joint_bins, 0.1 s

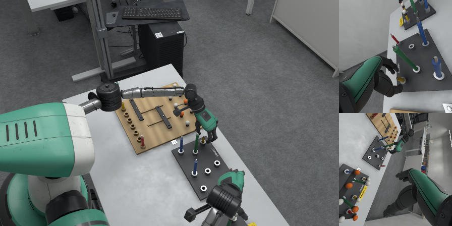R joints -1 114 39 103 121 -64 -57, 540 -309 329, 46 -27 -84, 31 94 -13, 96, tips 15 -12 123, 21 106 124, 4 106 125, -13 107 122, -28 104 102. L joints 92 23 -70 55 97 -67 -45, 677 70 66, 0 0 -100, -33 94 0, 38, tips 15 -20 124, 23 -73 125, 6 -73 125, -10 -40 66, -21 -40 59. Torso joints 151. Base. Camera 180 -571 1211, 29 56 -78, 89 -45 1

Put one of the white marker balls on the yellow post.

128 128 128 128 128 128 128 255 128 128 128 128 128 128 128 128 128 128 128 128 128 128 128 131 131 130 131 128 124 131 101 128 128 128 128 128 128 128 128 128 128 128 128 128 129 129 128 128 128 128
